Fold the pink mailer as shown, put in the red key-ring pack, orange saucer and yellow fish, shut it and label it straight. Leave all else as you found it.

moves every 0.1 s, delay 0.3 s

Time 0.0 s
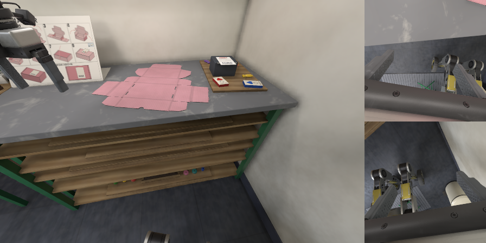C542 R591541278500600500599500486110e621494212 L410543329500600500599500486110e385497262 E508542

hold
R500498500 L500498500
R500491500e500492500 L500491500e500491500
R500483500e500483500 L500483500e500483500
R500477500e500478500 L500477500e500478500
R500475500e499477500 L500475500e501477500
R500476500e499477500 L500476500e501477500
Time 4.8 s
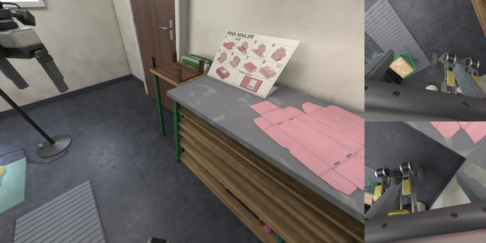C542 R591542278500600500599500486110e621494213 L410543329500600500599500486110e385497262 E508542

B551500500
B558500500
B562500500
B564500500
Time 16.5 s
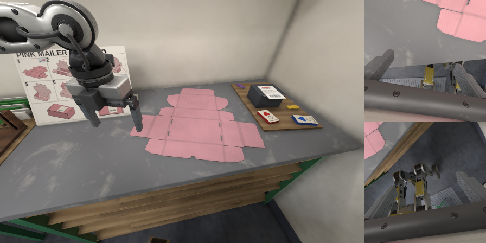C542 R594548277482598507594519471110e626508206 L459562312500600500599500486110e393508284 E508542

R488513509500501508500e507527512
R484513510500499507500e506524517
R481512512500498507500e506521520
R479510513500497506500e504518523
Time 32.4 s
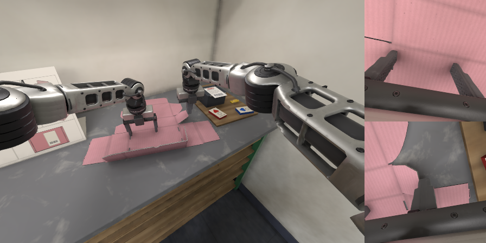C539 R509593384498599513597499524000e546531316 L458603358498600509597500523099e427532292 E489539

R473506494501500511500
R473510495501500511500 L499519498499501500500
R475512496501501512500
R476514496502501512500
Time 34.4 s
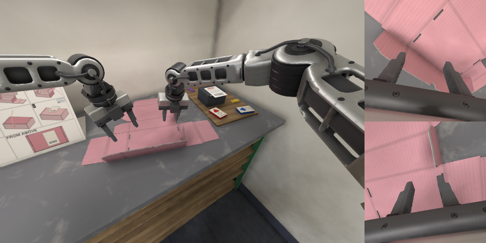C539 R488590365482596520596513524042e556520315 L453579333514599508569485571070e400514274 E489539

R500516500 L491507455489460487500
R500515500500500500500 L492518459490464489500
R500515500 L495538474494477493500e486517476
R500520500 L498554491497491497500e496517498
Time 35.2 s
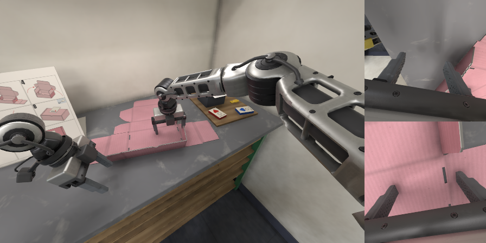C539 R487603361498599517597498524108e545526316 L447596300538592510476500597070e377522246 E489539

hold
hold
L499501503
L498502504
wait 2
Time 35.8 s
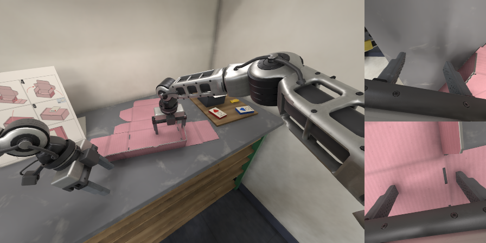C539 R487603361497599516597499525108e547526316 L447597301538592510476500597070e378524247 E489539

L498501505
L492501518
L486501532
L488501538
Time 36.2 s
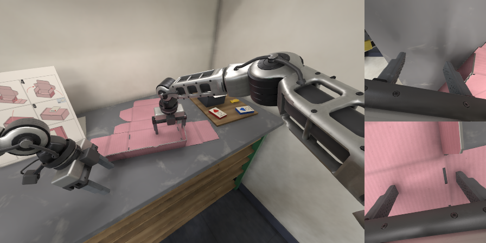C539 R487603361497599516597499525108e547526316 L446597301538592510476500597070e378524247 E489539

L494502537
L506502534
L517501530e517495527
L525501523
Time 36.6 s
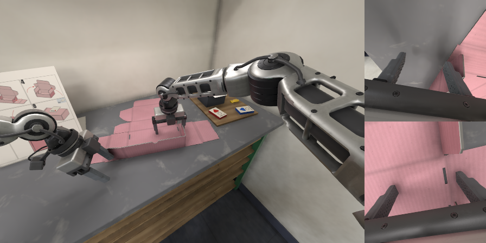C539 R488603361497599516597499525108e547526316 L442597312538592509476500597070e380524252 E489539

L528501517
L529502513
L527501511500499500460
L516501508500499500460
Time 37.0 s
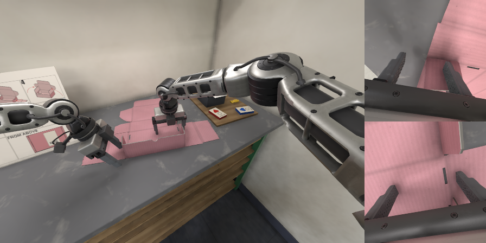C539 R488603361497599516597499525108e547526316 L447597323538592509476500597070e387524264 E489539

L505501504500500499460
L499502502500501499490
L498502502500500500481
hold
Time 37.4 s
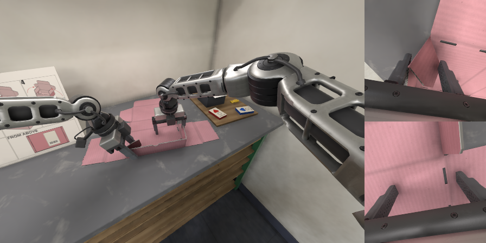C539 R487603361497599516597499525108e547526316 L459597327537592510475500597035e393524271 E489539

L499502501499500500496
hold
L499502500499501500540
L499502500500501500540
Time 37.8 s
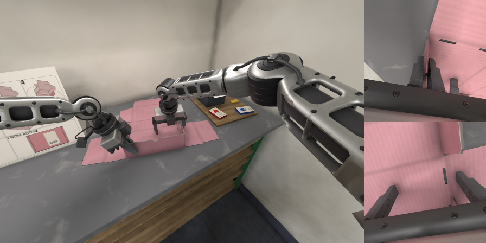C539 R487603361497599516597499525108e547526316 L459597328537592510475499597009e393524271 E489539

L499502501500501500540
L500501502499500499526
hold
hold
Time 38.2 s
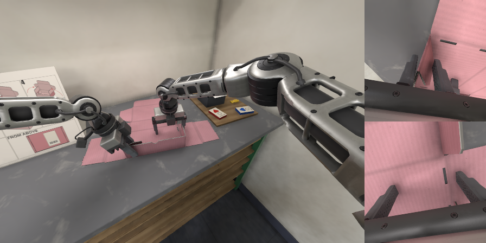C539 R487603361497599516597499525108e547526316 L459597327537592510475499597044e393524271 E489539

L495502501
L477503493
L459502488500503502460
L452499504504515510460
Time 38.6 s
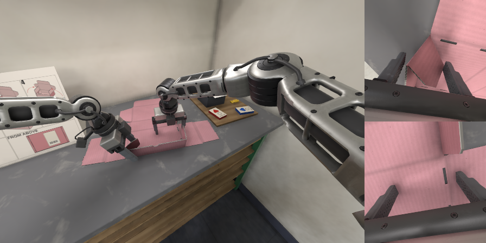C539 R487603361497599516597499525108e547526316 L459597327538592510475500597070e393524271 E489539

R501519500 L455496525507528518460e508491508
L462498536507537519470e518493520
L468503538506540516500
L473507538505541513500
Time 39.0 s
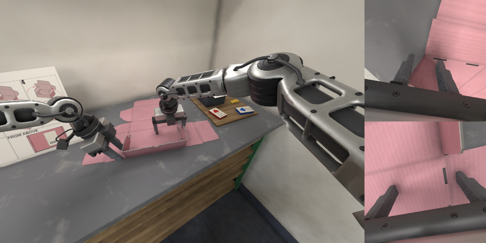C539 R488603361497599516597499525107e547526316 L445597325533594509484496599030e388524265 E489539

L476508538504542511500
L478508538504543510500
L478509538504543510500
L478509538504543511500
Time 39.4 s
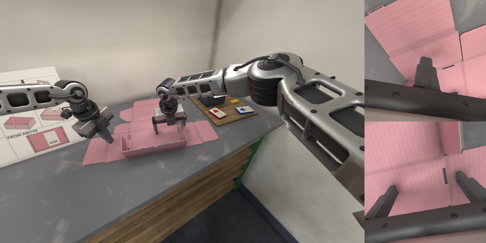C539 R487603361497599516597499525108e547526316 L431596340514599506542489590000e395524273 E489539

L480510536503540510500
L489514525502526507500
L498517513502511503500
L500513506501503501500
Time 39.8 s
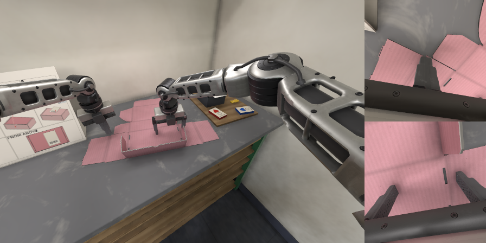C539 R487603361496599516597499525108e547526316 L421599355502600506588495547000e407530283 E489539

L500506503500501500500
hold
L500503502
hold
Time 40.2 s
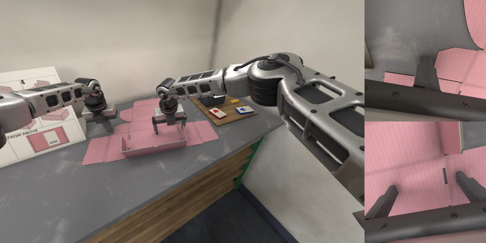C539 R487603361497599516597499525108e547526316 L419604362498600508597500525000e415535287 E489539

hold
L505503504
L510503505
L509503504
L504502502
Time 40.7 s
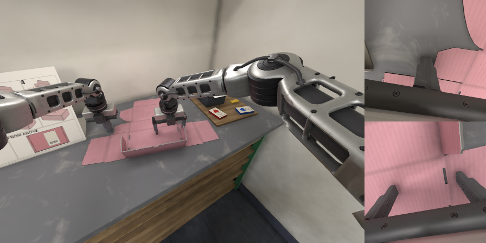C539 R487603361497599516597499525108e547526316 L419604362498600509597500524000e415535287 E489539

L504498502
L505493502
L506489503
L508486503
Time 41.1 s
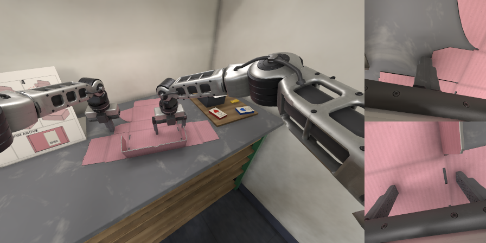C539 R488603361497599516597499525107e547526316 L421604363497600509597501525000e416535288 E489539

L511484504502500499500
L514483505503500499500
L517485505503501498500
L519488506504501497500
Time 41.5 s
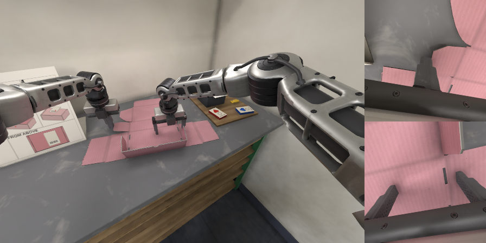C539 R488603361497599516597499525108e547526316 L422598363496600509597501525000e416533288 E489539

L522494507505500495500e497493498
L523498508505500493500e497496497
L523503508506500491500e495501498
L524508508507500491500e494502497
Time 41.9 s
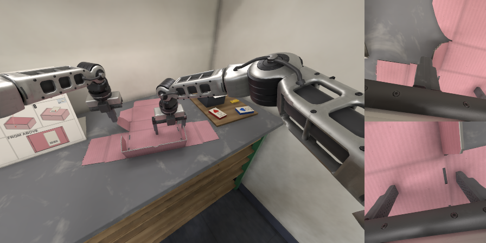C539 R487603361497599516597499525108e547526316 L428591364498599514597499525000e414528287 E489539

L524512507507499490500e493506497
L522515507507499490500
L518519507506499490500
L516521507506499491500
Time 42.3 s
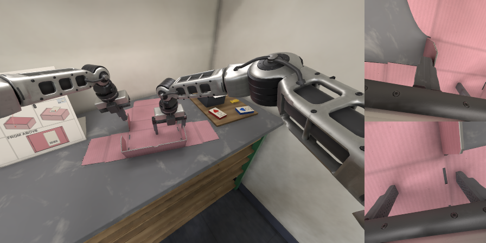C539 R487603361496599516597499525108e547526316 L438591367509597524596486524000e413527286 E489539

L511521510504499493500
L507518512502500496500
L503512509500500498500
L500502504499500500500
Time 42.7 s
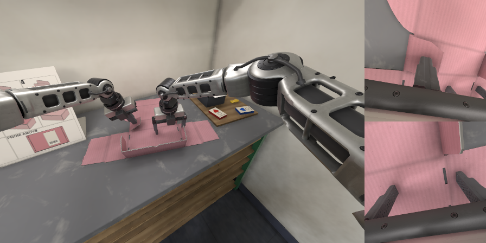C539 R487603361496599516597499525108e547526316 L447598369523591534592468523000e410532285 E489539

L497483502496501506500
L494462500492501512540
L488456499490501516500
L481465499488501516500
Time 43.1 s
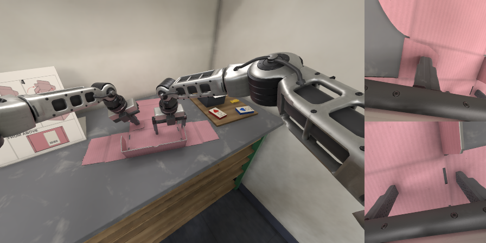C539 R487603361497599516597499525107e547526316 L449601372525590535591466523000e413536286 E489539

L478488501489501513500
L479510502491501510500
L486526502495500506500
L494530502498500502460
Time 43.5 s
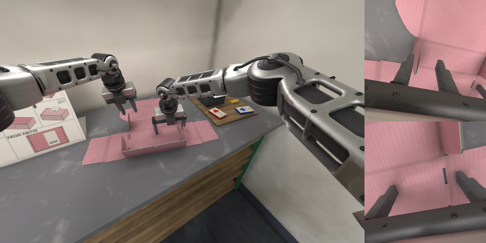C539 R487603361497599516597499525108e547526316 L444584371506597522596489525040e422525290 E489539

L498521502
L499509502
hold
L498503502501500500500
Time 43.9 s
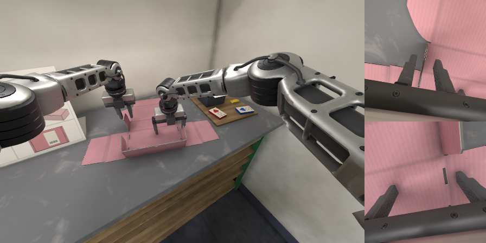C539 R487603361497599516597499525108e547526316 L438592370496599513597500524017e430531292 E489539

L499501501505500502500
L499500499510500503500
L499499497512500503500
L499498496515500504500
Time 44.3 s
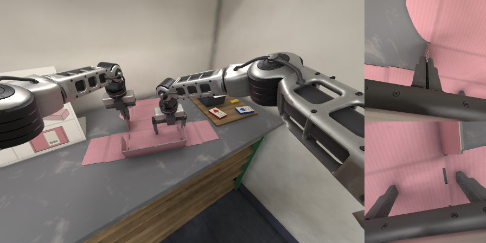C539 R487603361496599516597499525108e547526316 L438592371497599514597500524002e429531292 E489539

L499497494519500506500
L500497491523500506500e474474482
L500498488524500506500e480477484
L501501485523500506500e484487487
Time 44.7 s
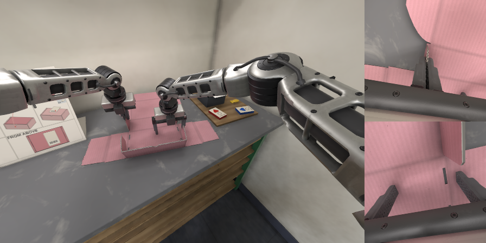C539 R487603361496599516597499525108e547526316 L439590368491593535597500525002e416524287 E489539

L503506481507500502500e492493493
L504513478486499497500
L506520474470500494500
L506525471462500492500
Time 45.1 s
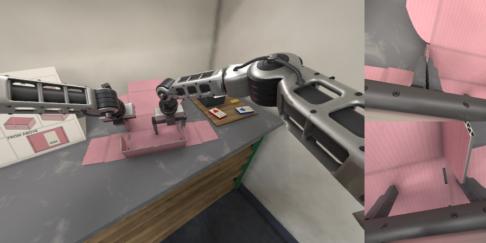C539 R487603361496599516597499525108e547526316 L440588364484576563597500524002e406516280 E489539

L506529472460500491500
L505532476463501491500
L504535481478501495500
L502535486498500500500
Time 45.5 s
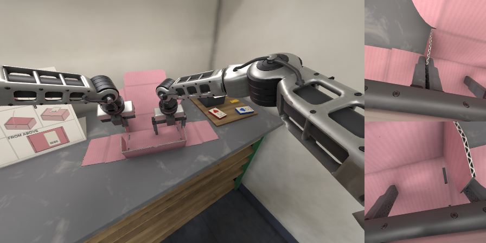C539 R487603361496599516597499525108e546527316 L442590355491593536597500525003e407514281 E489539

L501531492504501501500
L499523498501501501500
hold
hold
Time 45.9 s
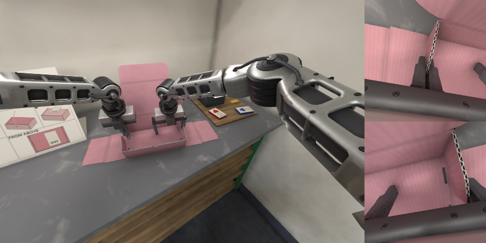C539 R487603362497598517597499525108e546527317 L444597349495598521597500525003e409519283 E489539

L498516502499500500500
L498517501503500501500
L498518500505500502500
L498517500505500502500
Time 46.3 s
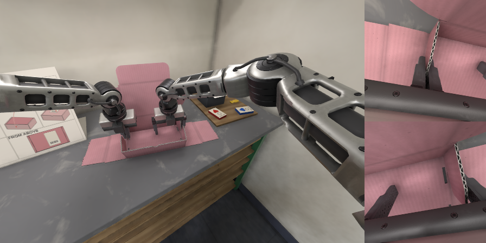C539 R487603362497598517597499524108e546527316 L444598348494597522597500525002e408519283 E489539

L499516500504500501500
L499515501502500500500
hold
hold
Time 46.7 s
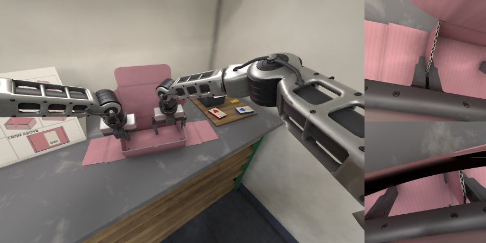C539 R487603361497599517597499524108e546527316 L445600347491594532597500525002e406517281 E489539

hold
R501506501 L498512502494501499500
R503495500502500494462 L498512502491501498500
R509489497508500498500 L498511502490500498500
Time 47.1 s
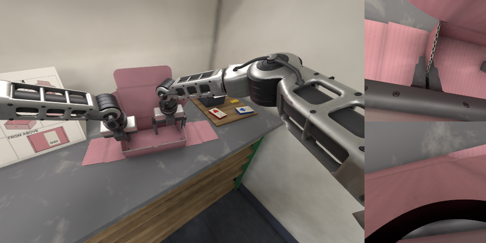C539 R487603361497599517597499524108e546526316 L445601346491593536597500526002e406517281 E489539

R516487495515500503500 L499510499490499498500
R519489492518499506500 L499510499491500498500
R519492491518499507500 L499511499492500498500
R517495490518499507500e532489495
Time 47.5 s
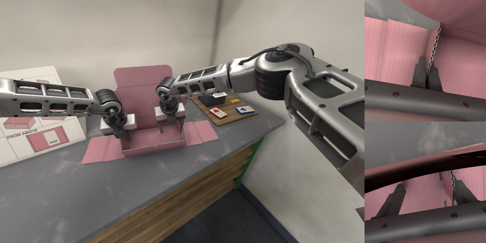C539 R489600360499598521597496524077e549522315 L445601346493595529597500525003e407518281 E489539

R515500491516499506500e528502497
R507508497510500504500 L499510500
R501514504
R497514510499500500500
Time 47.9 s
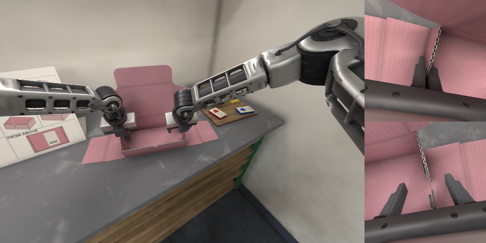C539 R497596356489588547597499525070e564514313 L445601346494597523597500525003e408519282 E489539

R497512512497500499500
R497514512496500499500
R497516511
R498515509502500500500
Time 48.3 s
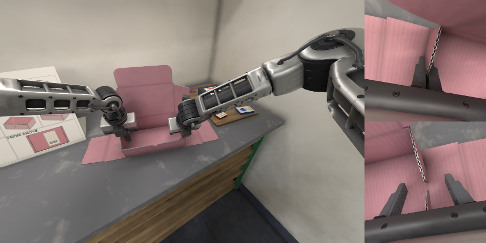C539 R499600357486583553597500525070e567517314 L445601346494597522597500525002e408519282 E489539

R499514506506500501460
R499514505506500501460e500513502
R500514502503500500460e499512502
R501515502501501499465
